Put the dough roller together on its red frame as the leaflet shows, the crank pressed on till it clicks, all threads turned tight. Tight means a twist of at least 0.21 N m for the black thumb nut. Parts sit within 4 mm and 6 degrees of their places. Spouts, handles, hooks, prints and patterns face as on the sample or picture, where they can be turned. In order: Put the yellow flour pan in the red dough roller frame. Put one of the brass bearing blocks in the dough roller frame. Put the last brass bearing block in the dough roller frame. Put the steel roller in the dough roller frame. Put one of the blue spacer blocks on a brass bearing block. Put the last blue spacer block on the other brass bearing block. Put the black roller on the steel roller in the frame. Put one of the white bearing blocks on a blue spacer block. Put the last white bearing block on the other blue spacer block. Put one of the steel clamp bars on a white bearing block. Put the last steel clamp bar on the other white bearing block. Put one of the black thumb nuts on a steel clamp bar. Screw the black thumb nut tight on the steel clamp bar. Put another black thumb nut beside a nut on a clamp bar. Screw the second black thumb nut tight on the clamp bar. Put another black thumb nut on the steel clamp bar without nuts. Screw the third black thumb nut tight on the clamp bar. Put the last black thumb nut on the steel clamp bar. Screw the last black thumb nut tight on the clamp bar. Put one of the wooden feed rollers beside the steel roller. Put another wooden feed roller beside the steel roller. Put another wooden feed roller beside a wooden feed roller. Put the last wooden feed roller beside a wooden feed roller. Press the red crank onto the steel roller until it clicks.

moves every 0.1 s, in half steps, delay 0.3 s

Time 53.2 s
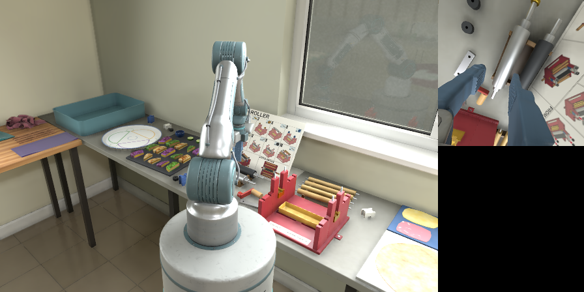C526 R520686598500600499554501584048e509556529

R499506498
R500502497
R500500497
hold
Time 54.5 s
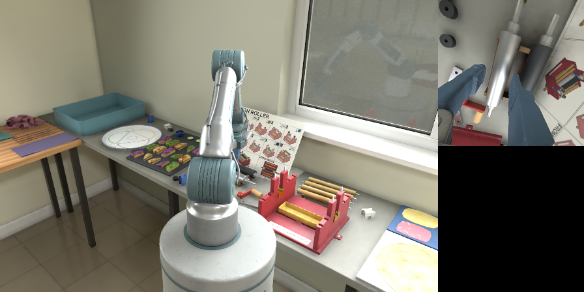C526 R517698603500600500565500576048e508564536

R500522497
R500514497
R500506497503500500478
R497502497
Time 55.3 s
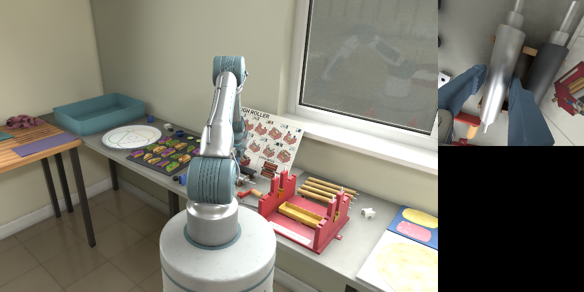C526 R517707602500600501565500576040e509570540

hold
R500490497
R499480496500498500500
R499464498500492500500
R500452497500484500500
R502440496498476501500
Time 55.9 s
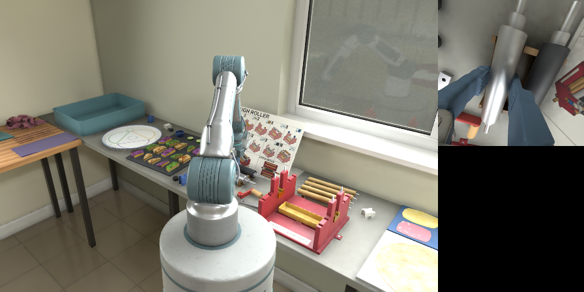C526 R517707602500600501565499576038e508569540

R502434493498470501500
R503436491500466500500
R505442488500466500500
R507444488500466500500
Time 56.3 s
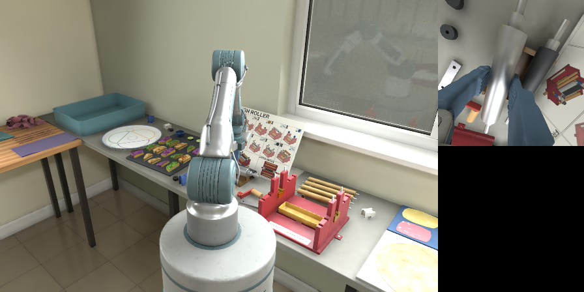C526 R517697602500600501553500585038e508564536

R509446485500464500500
R511450482498464501500
R511452479498464501500
R514454477500464500500
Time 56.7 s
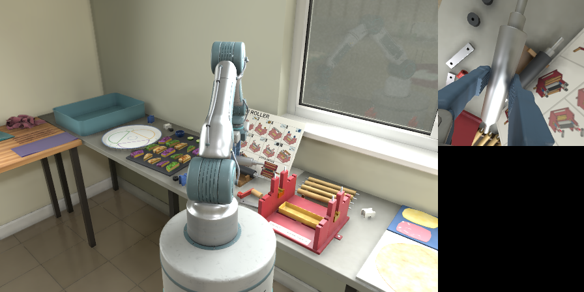C526 R519685600500600501529499596038e508557530

R515456474500466500500
R517458471498466500500
R519462470498464498500
R521466468498464498500
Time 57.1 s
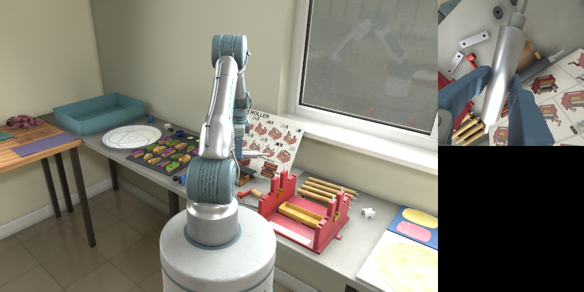C526 R522676596500600501501499600038e508551523

R522466465500466500500
R523468462500466500500
R525472460498464499500
R526474459498464499500
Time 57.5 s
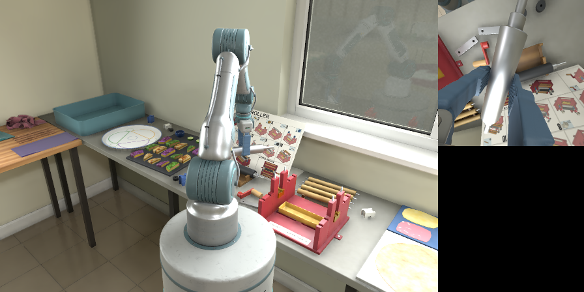C526 R526669589500600501474499597038e509545517

R528476458498464499500
R531480453498466499500
R531482453500466500500
R528484456500468500500
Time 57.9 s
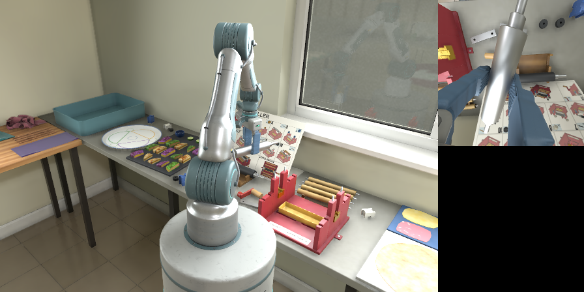C526 R532664581500600501449499586038e511541509

R524486463498474499500
R518488473499482499500
R510490482499488499500
R505492490
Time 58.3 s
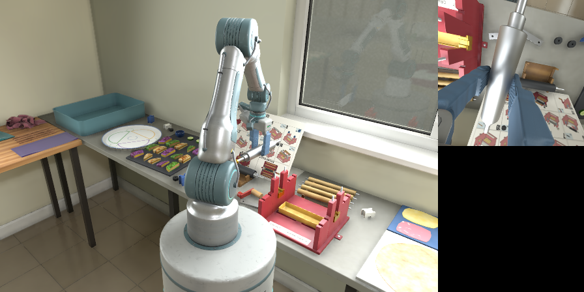C526 R539662572500600501429499570038e513537502

hold
hold
R504494492499496498500
R508492485499492498500
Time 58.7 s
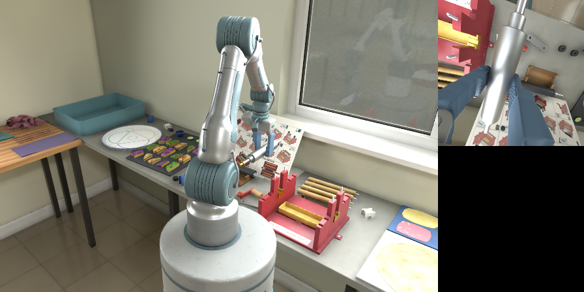C526 R541661569500600501424500565038e514536500

R515490475500484500500
R521488463500476500500
R530488453500470500500
R534486449499468498500
R535486448497466499500
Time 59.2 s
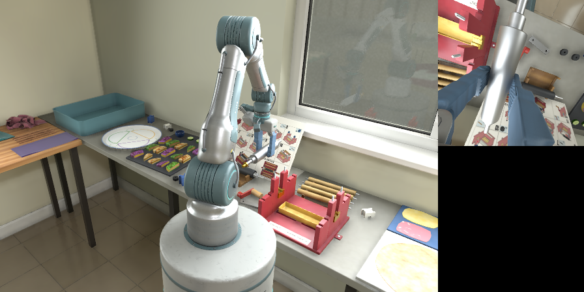C526 R543661567500600500419500559038e514535498

R534486448497464499500
R535488447499464498500
R535486447499464498500
R534486448500464498500
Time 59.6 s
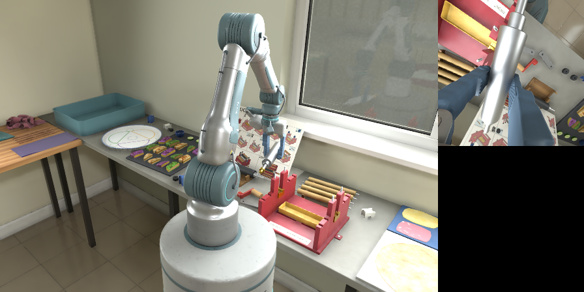C526 R550659557500600500407500538038e516533492

R534488449498466498500
R533490450498466498500
R532490451500464500500
R531492451500464500500
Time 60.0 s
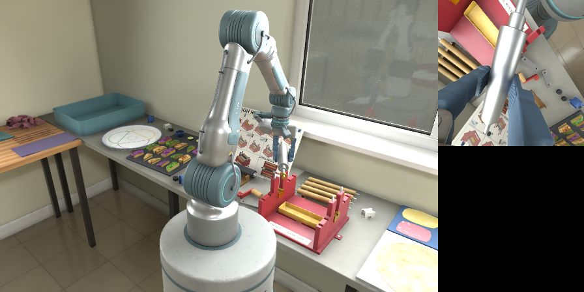C526 R558658546500600501401500511038e517531486

R531494451498464498500
R532496455498464498500
R529498456500464498500
R528502458501464498500
